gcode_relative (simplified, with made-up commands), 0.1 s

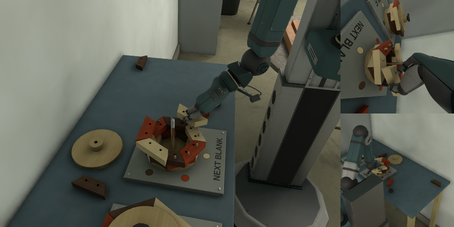R 275 -455 114, -20 -57 -80, 88 -47 12, 17, tips 15 25 124, 14 69 125, 7 45 63. Base. Camera 848 -402 631, -73 -15 -66, -19 98 -1

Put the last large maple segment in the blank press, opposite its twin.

G91 G1 X-0.1 Y0.0 Z-3.5 A0.0 B0.0 C0.0 S1.9
